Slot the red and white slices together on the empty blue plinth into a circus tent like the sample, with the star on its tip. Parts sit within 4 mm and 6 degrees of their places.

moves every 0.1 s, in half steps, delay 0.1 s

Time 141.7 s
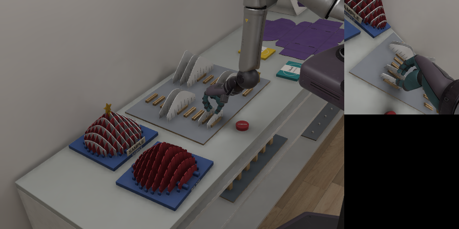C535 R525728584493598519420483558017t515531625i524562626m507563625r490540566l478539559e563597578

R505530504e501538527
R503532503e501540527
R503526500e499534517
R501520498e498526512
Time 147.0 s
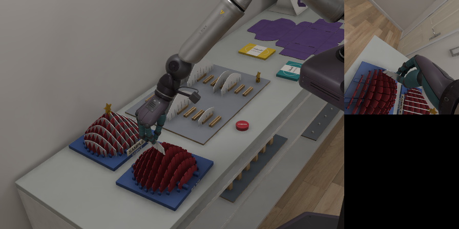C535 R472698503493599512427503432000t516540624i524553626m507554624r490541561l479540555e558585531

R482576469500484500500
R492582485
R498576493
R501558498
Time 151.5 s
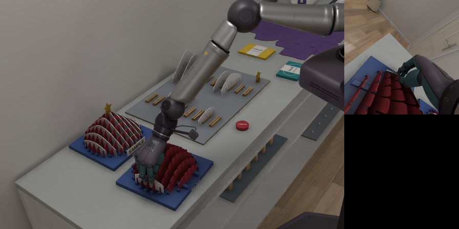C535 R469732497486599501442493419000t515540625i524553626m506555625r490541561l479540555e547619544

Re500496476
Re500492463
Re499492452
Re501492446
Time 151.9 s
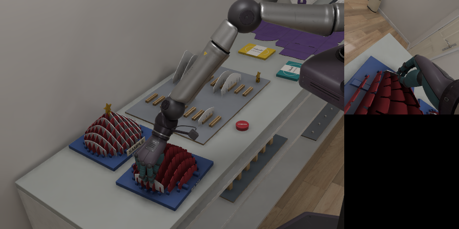C535 R469732497486599501442493419000t515540625i524553626m506555625r490541561l479540555e547618541

R503500500e503494444
Rt501504499i500497499m500499500e503498447
Rt500501500i500499500
Rt500499500i500501500m500501500
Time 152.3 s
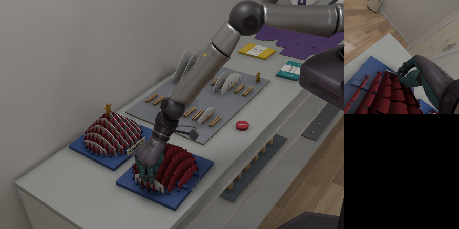C535 R469732497486599501442493419000t515540625i524554626m506556625r490541561l479540555e547616533

Rt500497500i500503500m500503500
Rt500495500i500506500m500505500
Rt500491500i499509500m500509500r500500502l500500502
Ri500507500m500504500l500499503
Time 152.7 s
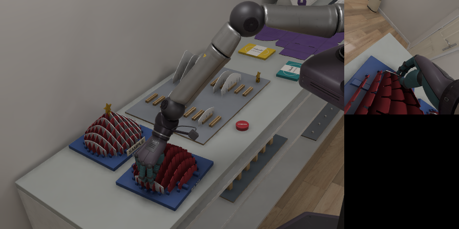C535 R469732497486599501442493419008t515536625i524558626m506560625r490541561l479540555e547616531

R503496500t500496499i500503499
Rr500500502l500499502
hold
Rr500500502l500500501
hold
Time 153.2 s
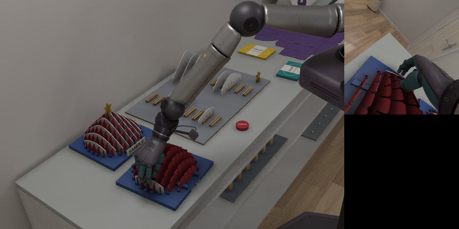C535 R469732497486599501442493419017t515531624i524563625m506563625r490541564l478539559e547616531

Rr500499502
hold
R503496500
R503486500
R503472500
R504448498
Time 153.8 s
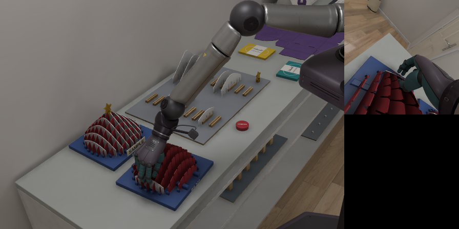C535 R469732497486599501442493419017t515531624i524563625m506563625r490540566l478539559e547616531

R503424500
R506404502500502500500
R508394509500504500500
R516402524499512502500
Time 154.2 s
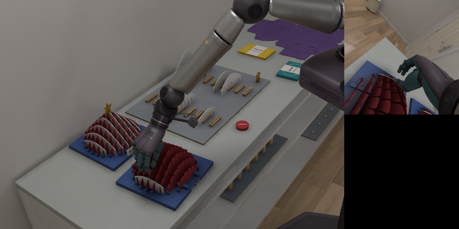C535 R469718498486599501442492419017t515531624i524563625m506563625r490540566l478539559e549606530

R525418542496520502500
R538444564494530500500
R546462581493538502500
R551482588493540502500
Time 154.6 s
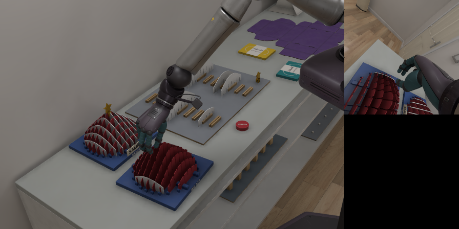C535 R473705505485599500432490427017t515531624i524563625m506563625r490540566l478539559e554591534

R552496589494542500500e524464568
R554508591493542499500e518470513
R556514592493544499500e513474472
R556516598493546502500
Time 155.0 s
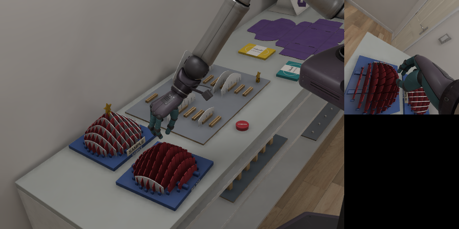C535 R482705521485599500416487447017t515531624i524563625m506563625r490540566l478539559e559584546

R556516603493548502500
R555518605492550503500
R555518605492548503500
R555520602493548502500
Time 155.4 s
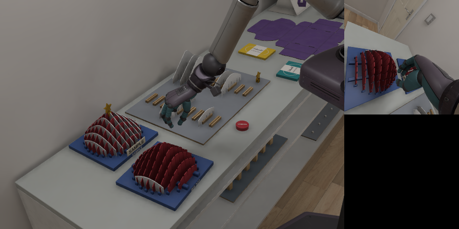C535 R491708539483599499405484474017t515531624i524563625m506563625r490540566l478539559e560581541

R555520602493548502500
R556520601493548502500
R556520601493548502500e491516511
R558520602493548502500e490518515
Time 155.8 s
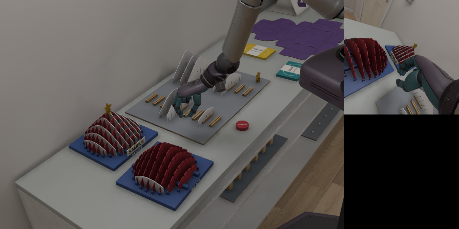C535 R500711556482598500402482503017t515531624i524563625m506563625r490540566l478539559e560582542

R558520602493548502500e490520521
R556522601493548502500
R556526601493548502500
R555532599492546501500
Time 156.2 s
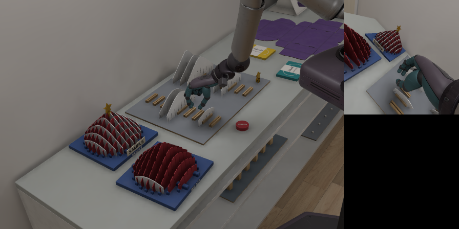C535 R509715574481598500407482531017t515531624i524563625m506563625r490540566l478539559e558585546

R554536596493546502500
R548544583493540502500
R539548568496532502500
R528544545497522500500
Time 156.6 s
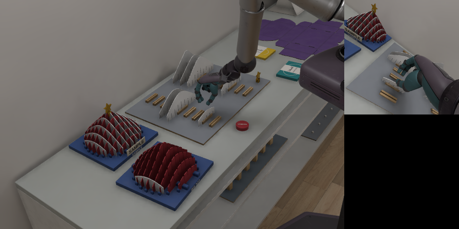C535 R517721589480598501417483553017t515531624i524563625m506563625r490540566l478539559e556591554

R516534524
R508522509e490526499
hold
hold
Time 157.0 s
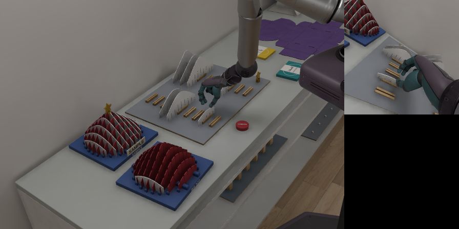C535 R520728595480598501423484561017t515531624i524563625m506563625r490540566l478539559e554597558

hold
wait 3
R503508500499500502500
R503520500
R503530500
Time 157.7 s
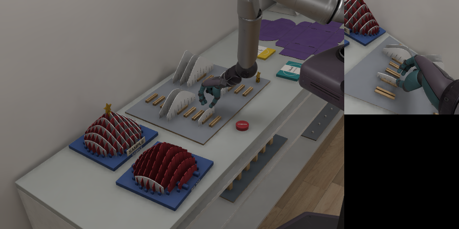C535 R520729595480598501422483561017t515531624i524563625m506563625r490540566l478539559e554598557

R501532498
R503526500
R503520500
hold
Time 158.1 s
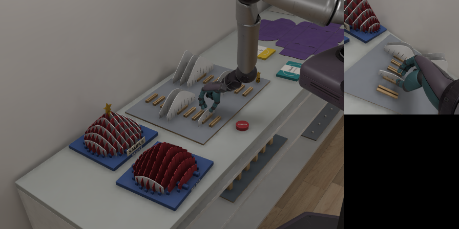C535 R520734595480598501422484561017t515531624i524563625m506563625r490540566l478539559e553604559

hold
R503500500
Rt500503500i500496500m500495500
hold
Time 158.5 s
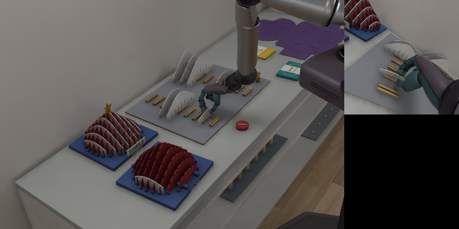C535 R520736595480598501423483561017t515531624i524563625m506562625r490540566l478539559e552605559

Rt500503500i500496500m500495500
Rt500503500i500496500m500495500
Ri500496500m500495500
Rt500503500i500496500m500495500
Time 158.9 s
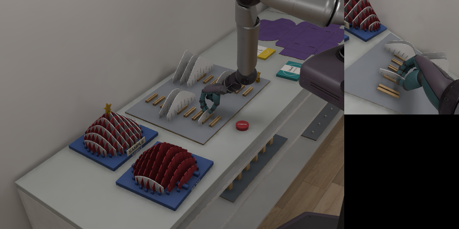C535 R520736595480598501423483561006t515535624i524557625m506555625r490540566l478539559e552605559

Rt500503500i500496500m500496500
Rt500503500i500496500
Rt500499500i500498500m500499499
Rt500503499i499500499m500498498r500501498l501500499
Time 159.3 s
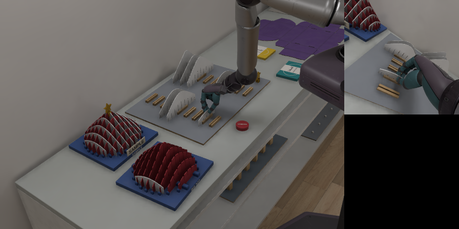C535 R520736595480598501423483561000t515537624i524552625m506552626r490540566l478539559e552605559

Rr500500497l501500498
R503492500t500505499i499499500m500497500l501500497
R503482500t500504499i500499500r500500497
R503474500m500497499l500501498
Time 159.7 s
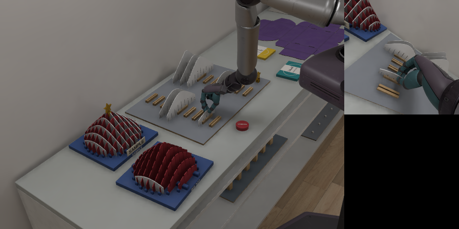C535 R520735595480598501423484561000t515538624i523553625m506552626r491540564l479539557e552605559

R501472498m500497498
R501472498r499501498
R501476498
hold
